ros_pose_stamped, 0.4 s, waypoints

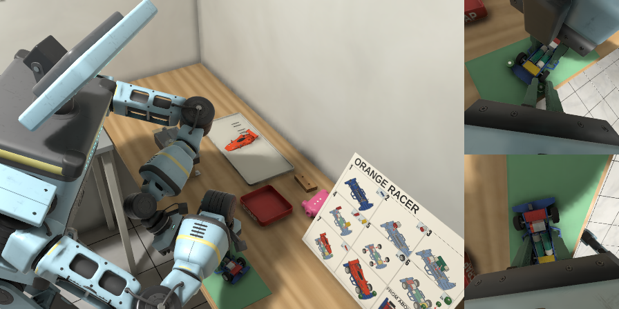R 457 -63 22, 1 0 -100, -62 -78 -1, 39. L 379 -51 30, 64 -14 -76, -22 -98 0, 16. Base. Camera 517 -883 1039, -3 78 -62, 100 2 -2
right_pose: {position: {x: 0.4568, y: -0.0634, z: 0.0222}, orientation: {x: -0.944, y: 0.331, z: -0.003, w: 0.003}}
right_gripper: {position: 0.0387}
left_pose: {position: {x: 0.3794, y: -0.0511, z: 0.0302}, orientation: {x: 0.931, y: -0.103, z: 0.347, w: 0.039}}
left_gripper: {position: 0.0159}
base: {forward: 0.0000, left: 0.0000, turn_left: 0.000}

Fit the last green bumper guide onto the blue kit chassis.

right_pose: {position: {x: 0.4565, y: -0.0647, z: 0.0183}, orientation: {x: -0.944, y: 0.331, z: -0.007, w: 0.003}}
right_gripper: {position: 0.0293}
left_pose: {position: {x: 0.3798, y: -0.0512, z: 0.0326}, orientation: {x: 0.930, y: -0.102, z: 0.350, w: 0.039}}
left_gripper: {position: 0.0084}
base: {forward: 0.0000, left: 0.0001, turn_left: 0.000}
